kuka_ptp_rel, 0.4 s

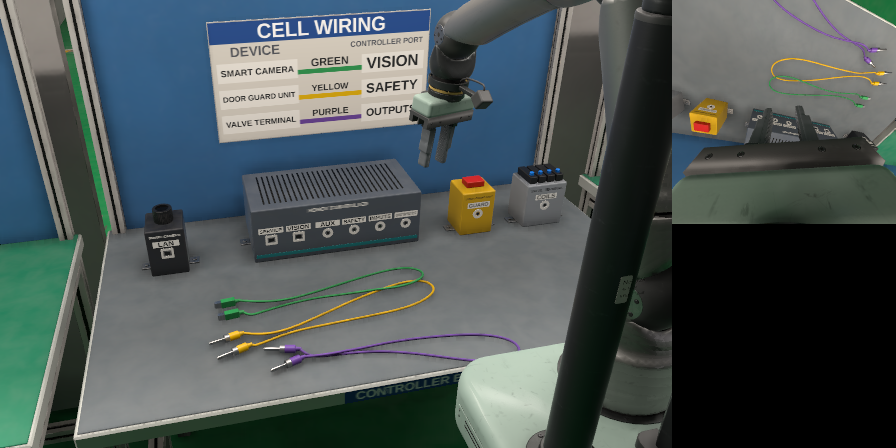R joints -26 10 -14 109 9 56 -16, 479 121 1094, 6 10 -99, -39 92 7, 32. Torso joints 539. Base. Camera -516 529 1558, 85 -19 -49, -23 -97 -1

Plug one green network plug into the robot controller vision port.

PTP_REL {A1 -1.08, A2 7.68, A3 7.94, A4 -1.14, A5 6.45, A6 -9.69, A7 -14.90}
